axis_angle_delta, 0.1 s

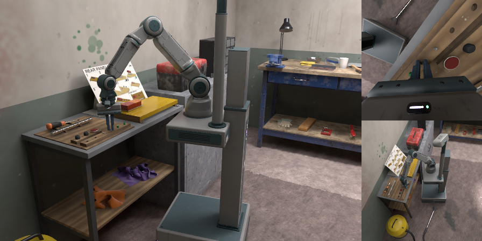R 416 325 889, -1 -1 -100, 84 54 -1, 8. Base. Camera -361 1606 1433, 29 -90 -33, -95 -31 0

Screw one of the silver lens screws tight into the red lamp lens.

position: 0.0 0.0 1.8; rotation: 0.75 -0.55 0.36 0.1; gripper: 0.0
base: 0.0 0.0 0.0
